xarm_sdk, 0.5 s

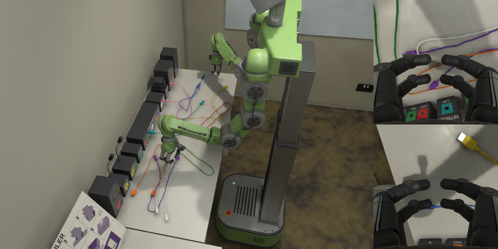R 357 -525 924, 0 0 -100, -1 100 0, 14, tips 18 -15 130, 18 15 131, -18 15 131, -18 -15 131. L 454 276 928, 0 1 -100, 34 94 1, 14, tips 18 15 131, 18 -15 130, -18 -15 131, -18 15 131. Base. Camera 60 1323 2249, 20 -69 -70, -97 -24 -4
right.set_servo_cartesian([357.1, -525.1, 924.1, -179.9, 0.3, -179.5])
right.set_gripper_position(94)
right.move_thumb(18.1, -15.2, 130.5)
right.move_index(18.4, 14.8, 130.7)
right.move_middle(-18.4, 14.9, 130.5)
right.move_ring(-18.4, -14.8, 130.6)
left.set_servo_cartesian([453.6, 276.0, 927.5, 179.5, -0.2, 160.1])
left.set_gripper_position(95)
left.move_thumb(18.4, 15.3, 130.8)
left.move_index(18.4, -14.7, 130.5)
left.move_middle(-18.4, -15.2, 130.7)
left.move_ring(-18.4, 15.3, 130.6)
base.move(0.0, 0.0, 0.0)

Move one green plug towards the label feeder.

right.set_servo_cartesian([356.8, -525.7, 924.0, -180.0, 0.3, -179.6])
right.set_gripper_position(93)
right.move_thumb(18.1, -15.1, 130.5)
right.move_index(18.4, 14.7, 130.2)
right.move_middle(-18.4, 14.7, 130.4)
right.move_ring(-18.4, -15.4, 130.9)
left.set_servo_cartesian([472.5, 163.7, 912.4, 179.9, 0.1, 148.6])
left.set_gripper_position(99)
left.move_thumb(18.4, 15.6, 130.5)
left.move_index(18.4, -15.4, 130.4)
left.move_middle(-18.4, -15.1, 130.8)
left.move_ring(-18.4, 15.8, 130.2)
base.move(0.0, -0.1, 0.0)
